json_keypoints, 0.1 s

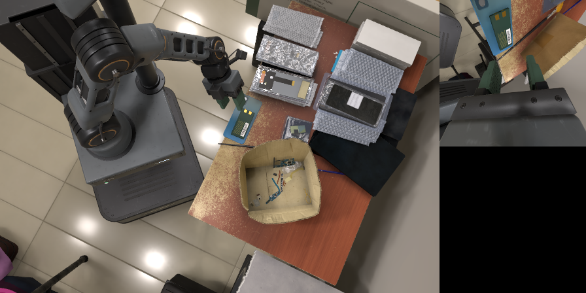R 104 372 113, 58 18 -79, 49 70 52, 46. Camera 446 216 1296, -19 6 -98, 33 94 0
{"arm": {"points": [34.5, 350.7, 208.3, 88.2, 349.0, 96.1, 120.7, 394.7, 130.2]}}

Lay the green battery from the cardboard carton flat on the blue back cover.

{"arm": {"points": [34.3, 351.0, 227.0, 88.3, 349.0, 114.9, 120.7, 394.8, 149.0]}}
